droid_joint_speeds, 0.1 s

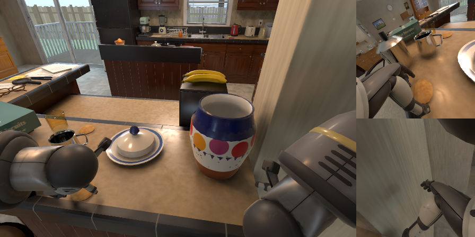R joints 114 19 -144 142 -125 106 58, 413 -199 1174, 82 -4 -58, -5 -100 0, 81, tips 12 -31 89, 17 110 90, 3 111 91, -11 111 88, -26 105 70. L joints 73 69 -92 142 45 -113 157, 373 299 1133, 26 -3 -97, -14 -99 0, 48, tips 13 2 103, 12 -80 104, 5 -36 62, -8 -34 56, -18 -33 50. Torso joints 401. Camera 127 13 1525, 83 12 -55, 15 -99 0

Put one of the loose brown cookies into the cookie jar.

[0.00, 0.00, 0.00, 0.00, 0.01, 0.00, 0.00, 0.00, 0.000, 0.000, 0.000, 0.000, 0.000, 0.000, 0.000, 0.000, 0.000, 0.000, 0.000, 0.000, 0.000, 0.000, 0.000, -0.07, -0.04, -0.04, -0.06, -0.09, 0.05, 0.02, 0.41, 0.000, 0.000, 0.000, 0.000, 0.000, 0.000, 0.000, 0.000, 0.000, 0.000, 0.000, 0.000, 0.000, 0.000, 0.000, 0.000]
